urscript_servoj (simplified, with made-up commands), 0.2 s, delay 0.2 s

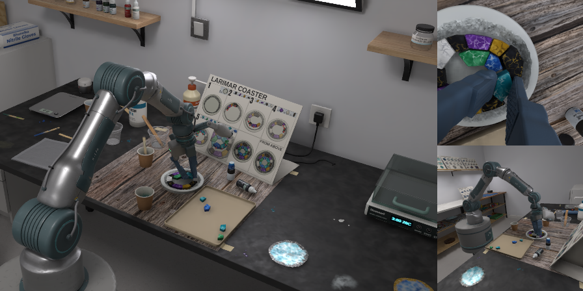R joints 14 42 88 -11 42 136, 658 -190 29, 11 -16 -98, 60 -77 20, 18. Torso joints 45. Base. Camera -878 -606 1034, 85 18 -49, 24 -97 5
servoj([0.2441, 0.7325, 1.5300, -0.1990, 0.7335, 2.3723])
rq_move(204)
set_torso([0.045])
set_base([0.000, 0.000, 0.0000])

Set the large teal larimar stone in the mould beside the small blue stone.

servoj([0.2444, 0.7378, 1.5316, -0.2005, 0.7274, 2.3736])
rq_move(161)
